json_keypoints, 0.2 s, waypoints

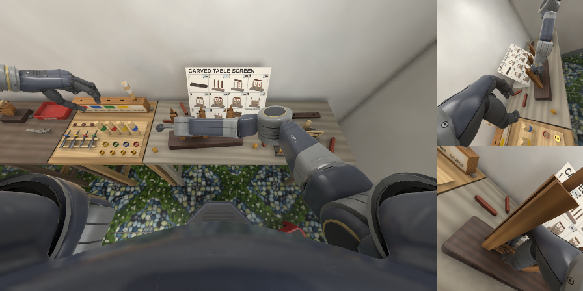R 512 150 78, -1 0 -100, 100 7 -1, 20, tips 15 29 124, 23 64 126, 6 64 125, -10 40 62, -21 39 57. L 442 426 358, 12 -17 -98, -55 81 -21, 37, tips 15 -21 124, 23 -73 125, 6 -73 125, -10 -40 66, -21 -39 60. Base. Head 0 62. Camera 98 3 714, 47 0 -88, 0 -100 0
{"right": {"points": [512.7, 149.7, 197.6, 491.7, 148.5, 77.8, 531.4, 151.4, 77.4], "thumb": [14.9, 29.4, 124.3], "index": [23.4, 64.4, 125.8], "middle": [6.2, 64.0, 125.1], "ring": [-9.9, 40.3, 61.9], "little": [-21.5, 39.0, 56.9]}, "left": {"points": [427.7, 446.2, 475.2, 426.2, 448.6, 351.9, 457.5, 402.5, 363.7], "thumb": [15.1, -20.9, 123.8], "index": [23.1, -72.7, 124.9], "middle": [6.3, -73.1, 125.0], "ring": [-9.9, -40.1, 66.2], "little": [-21.2, -38.9, 59.6]}, "base": [0.0, 0.0, 0.000], "head": [0.000, 1.083]}

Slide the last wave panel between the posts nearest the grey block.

{"right": {"points": [512.7, 149.7, 202.7, 491.6, 148.5, 82.9, 531.6, 151.5, 82.6], "thumb": [14.9, 28.8, 124.5], "index": [23.4, 64.5, 125.7], "middle": [6.2, 64.0, 125.2], "ring": [-9.9, 40.3, 63.5], "little": [-21.1, 39.1, 59.7]}, "left": {"points": [427.7, 446.0, 475.2, 426.1, 448.6, 351.9, 457.5, 402.3, 363.8], "thumb": [15.3, -21.4, 123.8], "middle": [6.3, -72.8, 124.9], "ring": [-9.9, -40.2, 65.6], "little": [-21.0, -38.8, 59.7]}, "base": [-0.1, -0.1, 0.000]}
